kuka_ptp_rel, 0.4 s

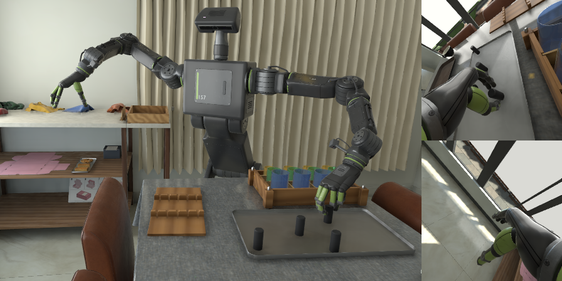R joints 31 120 -37 119 77 -54 63, 355 -524 1008, 0 0 -100, 78 -63 0, 96, tips 15 -12 123, 21 106 124, 4 106 125, -13 107 122, -28 104 102. L joints 90 81 -117 73 138 -45 -73, 437 516 800, 0 0 -100, -78 63 0, 35, tips 15 -22 124, 24 -71 125, 7 -73 125, -10 -40 65, -21 -39 59. Torso joints 375. Base. Camera 1437 520 1219, -91 -35 -24, -37 93 4

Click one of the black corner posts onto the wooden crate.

L: PTP_REL {A1 -0.28, A2 -0.04, A3 -0.02, A4 0.07, A5 0.20, A6 0.29, A7 -0.19}
L: GRIP(37.4)
L: SET_thumb({thumb_x 0.1, thumb_y 3.1, thumb_z 0.1})
L: SET_index({index_x 0.0, index_y -2.2, index_z 0.4})
L: SET_middle({middle_x 0.0, middle_y -0.7, middle_z 0.5})
L: SET_ring({ring_x 0.1, ring_y 0.3, ring_z 1.0})
